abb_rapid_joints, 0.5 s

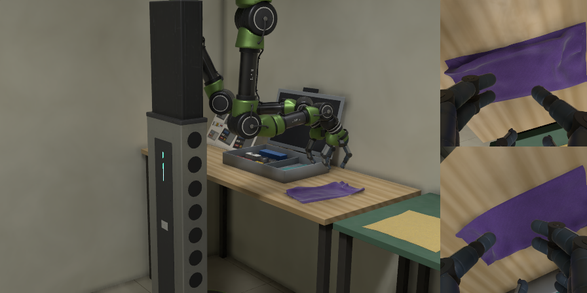R joints 12 -12 112 -10 -60 -157, 449 -304 139, 4 7 -100, -86 52 0, 42, tips 0 -30 145, 12 29 146, -12 29 146. L joints -49 18 76 -11 -55 -157, 466 -205 139, -3 -7 -100, 87 -50 1, 42, tips 0 30 145, 12 -29 146, -12 -29 146. Torso joints 774. Base. Camera -1220 -1735 712, 59 78 -23, 80 -60 0
T_ROB_R: MoveAbsJ [11.7,-12.0,111.7,-10.2,-60.4,-157.0], vmax, fine, tool0;
T_ROB_R: g_MoveTo 41.8;
T_ROB_R: Set_thumb [0.0,-30.1,145.4];
T_ROB_R: Set_index [11.5,28.8,146.5];
T_ROB_R: Set_middle [-11.5,28.8,146.3];
T_ROB_L: MoveAbsJ [-48.5,18.3,76.1,-10.7,-54.8,-156.9], vmax, fine, tool0;
T_ROB_L: g_MoveTo 42.1;
T_ROB_L: Set_thumb [0.0,30.2,145.4];
T_ROB_L: Set_index [11.5,-29.0,146.5];
T_ROB_L: Set_middle [-11.5,-29.0,146.4];
Set_torso [774.4];
Set_base [0.0,0.0,0.0];

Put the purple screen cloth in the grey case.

T_ROB_R: MoveAbsJ [11.8,-12.1,111.5,-10.1,-60.2,-156.9], vmax, fine, tool0;
T_ROB_R: Set_index [11.5,28.9,146.4];
T_ROB_R: Set_middle [-11.5,28.9,146.2];
T_ROB_L: MoveAbsJ [-48.3,18.9,67.3,-13.3,-47.2,-152.7], vmax, fine, tool0;
T_ROB_L: Set_thumb [0.0,30.3,145.3];
T_ROB_L: Set_index [11.5,-29.1,146.4];
T_ROB_L: Set_middle [-11.5,-29.1,146.3];
Set_base [-0.1,-0.1,0.0];
